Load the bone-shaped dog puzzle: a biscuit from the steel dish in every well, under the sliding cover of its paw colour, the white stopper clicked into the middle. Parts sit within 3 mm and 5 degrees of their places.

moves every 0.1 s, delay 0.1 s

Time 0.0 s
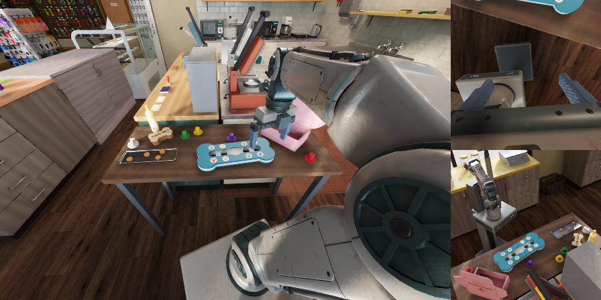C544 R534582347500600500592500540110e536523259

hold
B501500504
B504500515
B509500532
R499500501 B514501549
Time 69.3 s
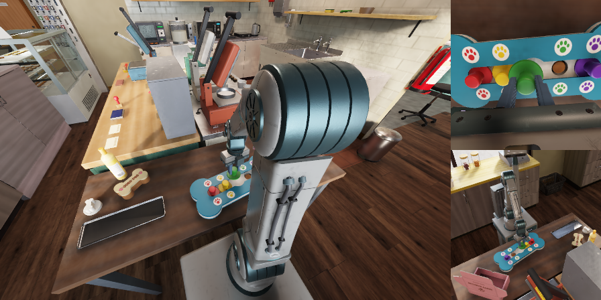C544 R511636357500600500587500550029e519521290

R503512500
R500504500
R500500500
hold
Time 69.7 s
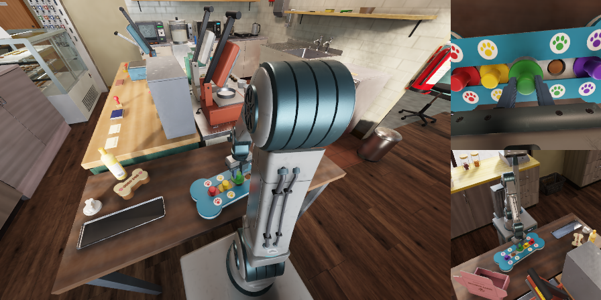C544 R512641356500600500587500550029e518521293

R500501500
R500505500
R500511500
R500514500
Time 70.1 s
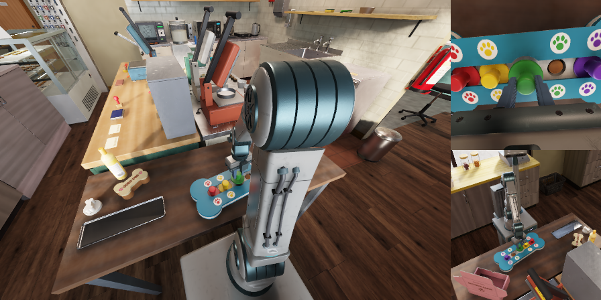C544 R512642356500600500587500550029e518522295

R500514500
R500511500
R501508500
R504504502
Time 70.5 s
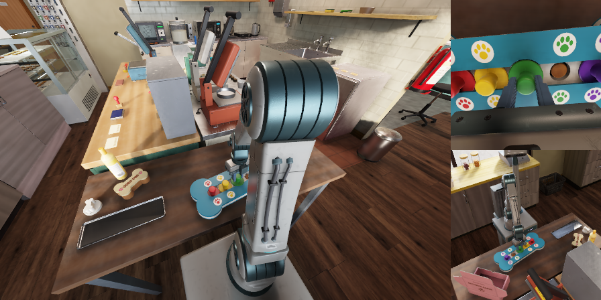C544 R512647356500600500587500549029e518523299

R508501505
R514501509
R520501511
R524501513
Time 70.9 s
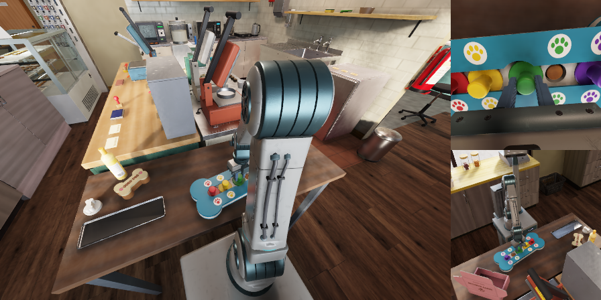C544 R517648359500600500587500550029e519523301

R525501513
R521501511
R515501508
R508501505
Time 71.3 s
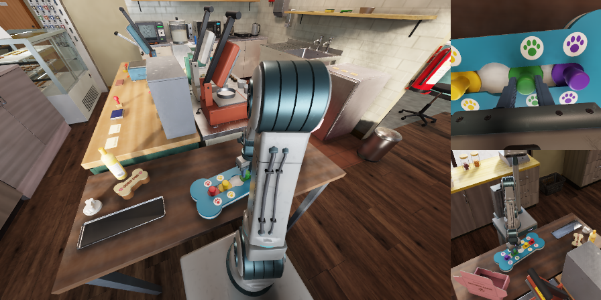C544 R525648364500600500587500550029e520524305

R504501503500500500520
hold
hold
hold
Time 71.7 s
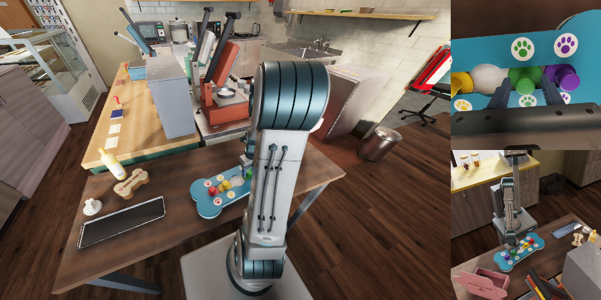C544 R527648365500600500587500550049e521524305

hold
hold
R497485499500500500513
R491471498
R475470494500499500500
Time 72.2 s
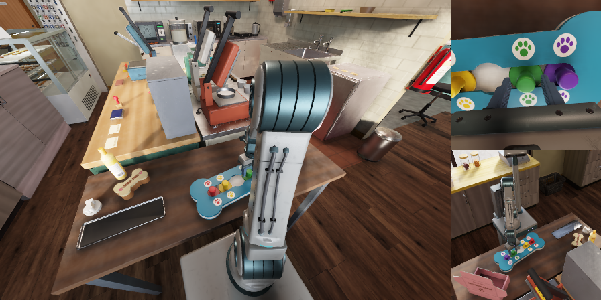C544 R525642364500600500587500550062e520523300

R458481490500498500500
R447491489500495500500
R445496487500492500500
R445499487499489501500
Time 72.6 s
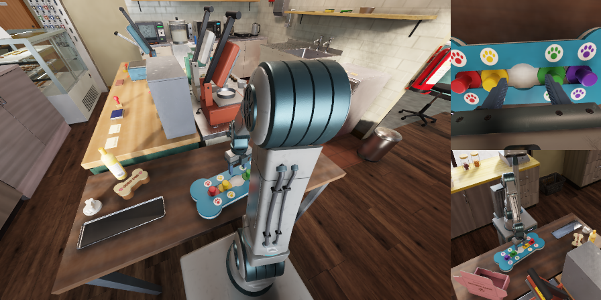C544 R506637360500600501583500555062e518522293

R445500488499487501500
R444501488500485500500
R444501487500483500500
R444500487500483501500
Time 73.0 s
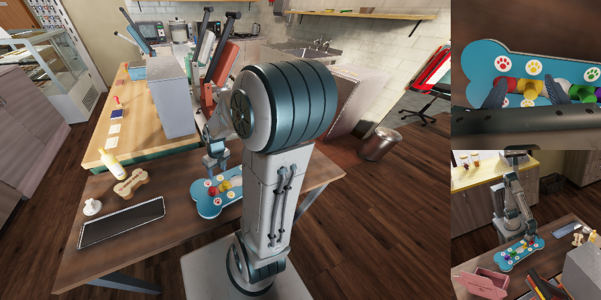C544 R483637354500600500570500571062e513522294

R445499488500483501500
R445500488500483501500
R444500488500482500500
R444500487500482500500
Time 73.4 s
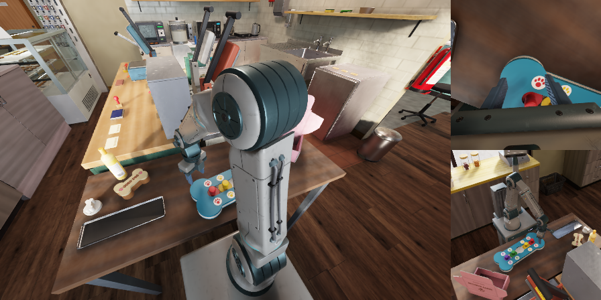C544 R460637349500600500550500586062e507523298

R445500487500483500500
R445500488500483501500
R445500488500483501500
R444500488500482501500
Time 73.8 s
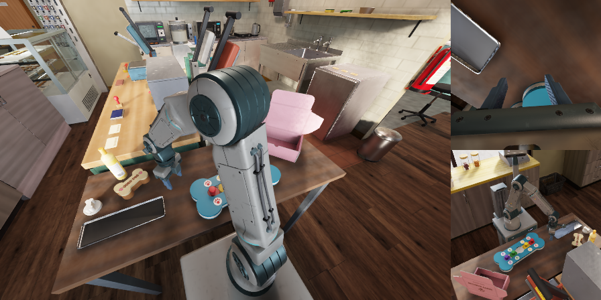C544 R437637343500600500528500596062e497527304

R445500487500482500500
R445500488500483500500
R445500488500483500500
R444500488500483501500
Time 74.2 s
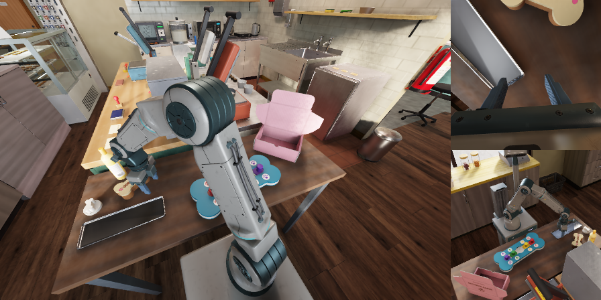C544 R415637338500600500503500600062e485533310

R444500487500483501500
R445500487500483501500
R445500488500483500500
R445500488500483500500
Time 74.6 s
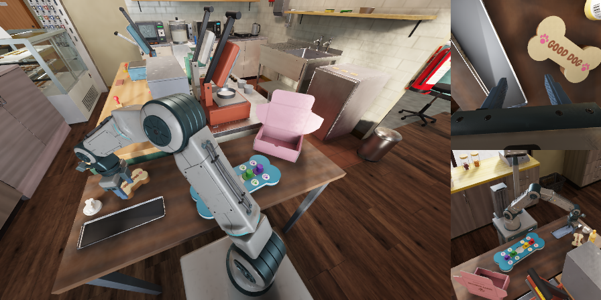C544 R392637332500600500478500598062e471543314

R444500487500483501500
R445501487500485501500
R445502487500488501500
R448507488501490501500
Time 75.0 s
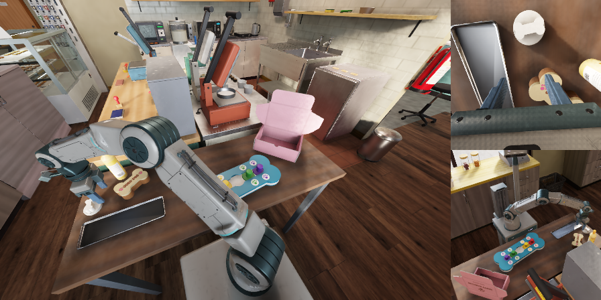C544 R369637327500600499458501591062e454558314

R454513490501493501500
R469518493500496500500
R483519497500498500500
R493512499
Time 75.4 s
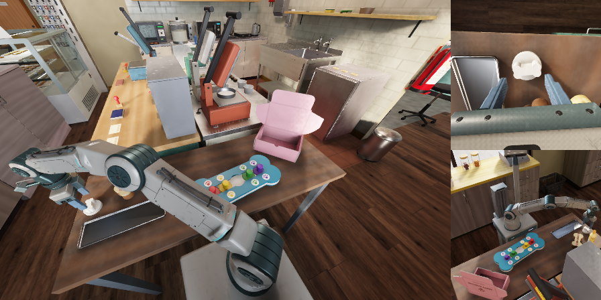C544 R356644323500600499451501587062e442574311

hold
R500499500500500501500
hold
hold
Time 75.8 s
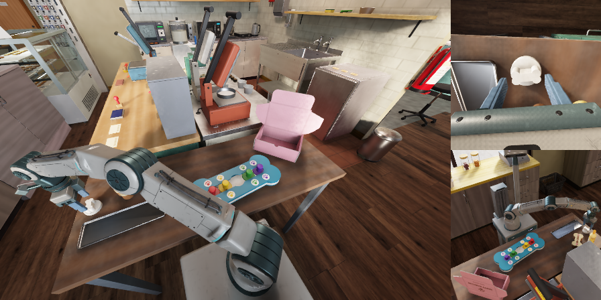C544 R355645323500600500451500587062e441574311

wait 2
R501508500500499500500
R501515500
R501518501500499500500
R500513501
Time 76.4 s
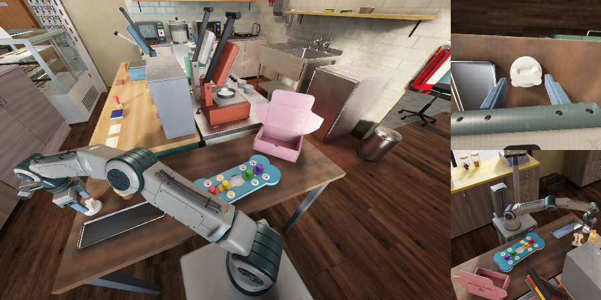C544 R355649323500600500450500587062e441575311

R501509500
R500505500
hold
hold
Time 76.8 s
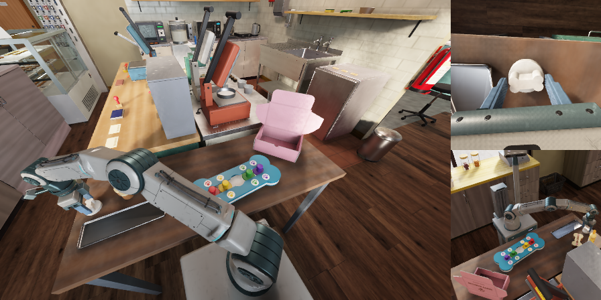C544 R355652324499600500450500587062e441576312

R501500500
R501500500500500500460
R500500500500500500460
R500500500500500500460
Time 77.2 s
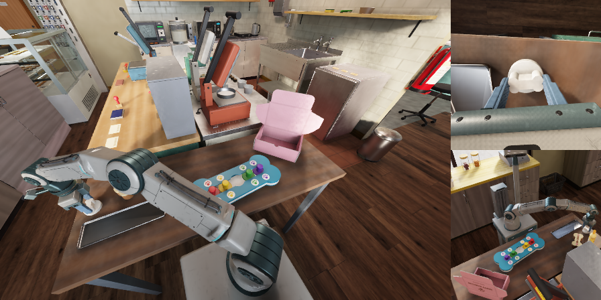C544 R355652324499600500450500587054e441576312

R500500500500500500490
R501492500500500500490
R501478500500500500490
R505463501
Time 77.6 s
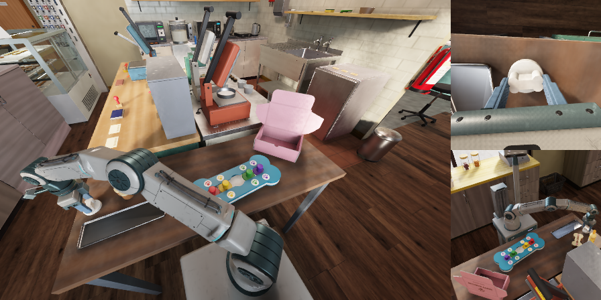C544 R355649323499600500450500587054e442575311

R513453502500502500500
R527455506500505500500
R542468509500508500500
R554484510500511500500
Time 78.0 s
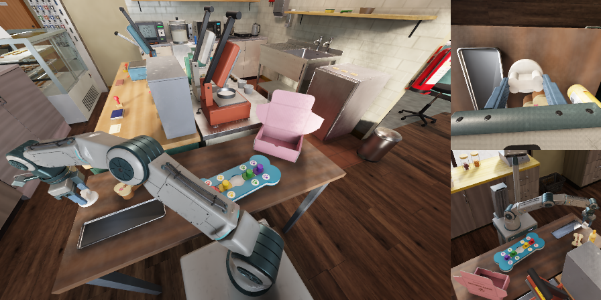C544 R365632326499600500456499590054e452560312

R558494511499514499500
R559498511499516499500
R558500512499518499500
R559500512500519500500
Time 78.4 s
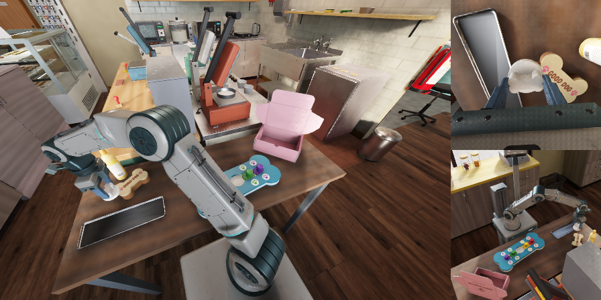C544 R389631330499600499476500597054e470543312

R559500512500519500500
R559500511500519499500
R559500511500519499500
R558499511500518499500
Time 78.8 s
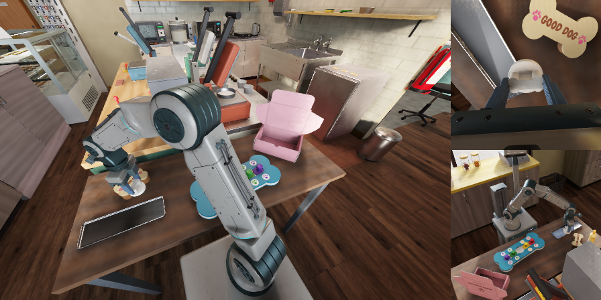C544 R413631336499600500504500600054e486532307

R558499511500518500500
R558499512500519500500
R559500511499519499500
R559500511499518499500
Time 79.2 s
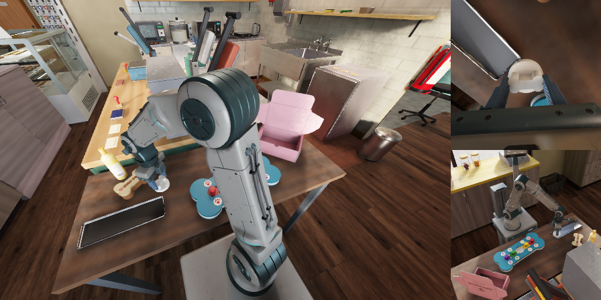C544 R437631341499600500530500595054e500525300

R558500511500518500500
R558499512500519500500
R558499512500519499500
R558500512500519499500
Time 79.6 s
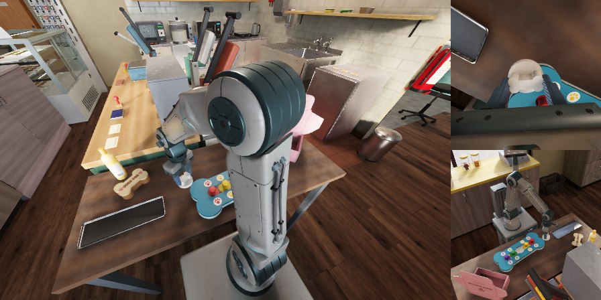C544 R461631346499600500554501584054e510522292

R558500511500518499500
R559500511500518500500
R558500511500518500500
R558500511500518499500
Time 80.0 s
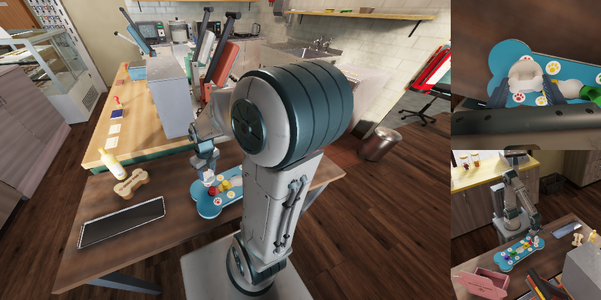C544 R485631351499600500574501567054e516521286

R558500512500516499500
R555504511500512499500
R549512510500509500500
R536518507500506499500
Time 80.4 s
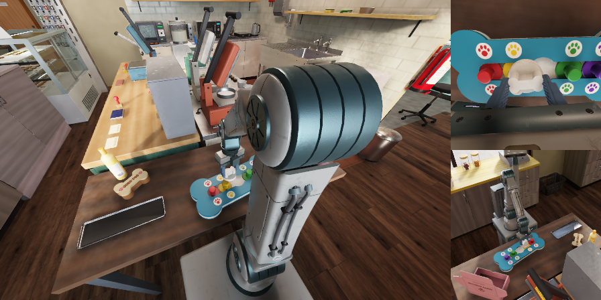C544 R507633355499600500585501552054e519521287

R520521504500504499500
R507517502
R502509500
hold
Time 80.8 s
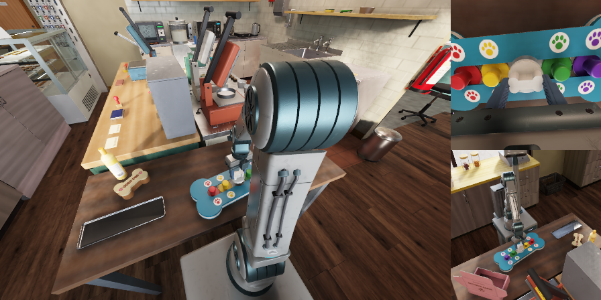C544 R513640356500600500587500549054e518521292

hold
hold
R499505501
R499511501
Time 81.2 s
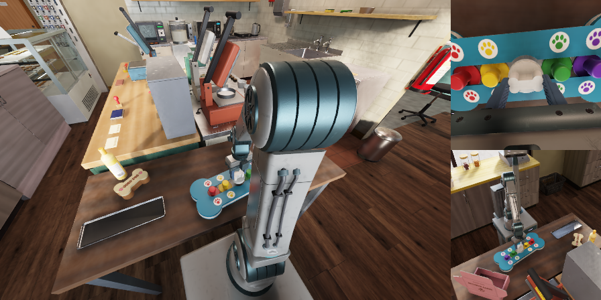C544 R512641356500600500587500549054e518521293

R499515500
R500514500
R500511500
R500508500
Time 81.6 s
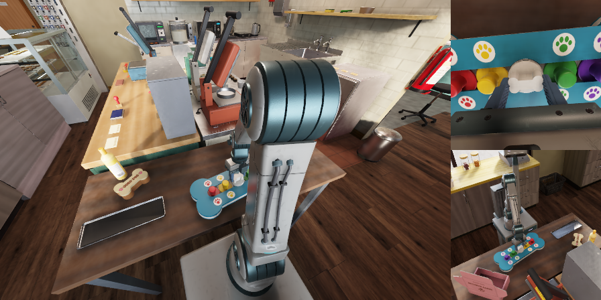C544 R512646357500600500587500549054e517522298

R500507500
R500509500
R500512500
R500514500
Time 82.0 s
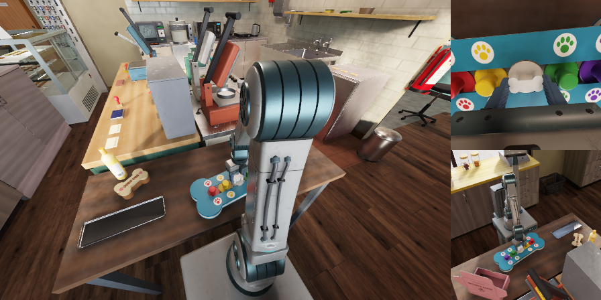C544 R512647357500600500587500549054e517523299

R500515500
R500514500
R500509500
R500504500
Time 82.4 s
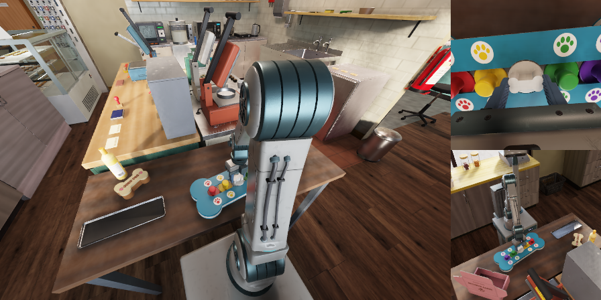C544 R512647357500600500587500549054e517523299

R500500500
R500497500
hold
hold
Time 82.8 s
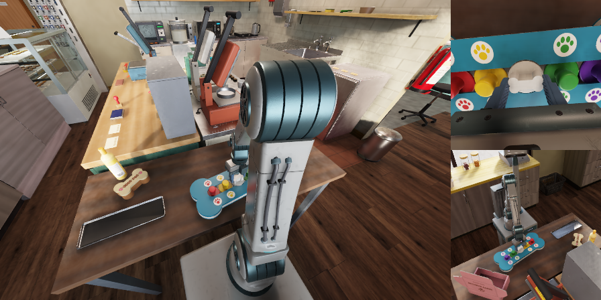C544 R512647356500600500587500549054e517522298

R500498500
R500500500500500500510
R500500500500500500506
R500498500
R500489500
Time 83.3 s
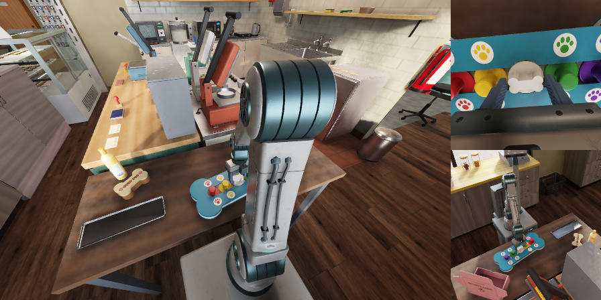C544 R512647357500600501587500549060e517522298

R500477500
R500466499
R500460500500500500510
R500462500
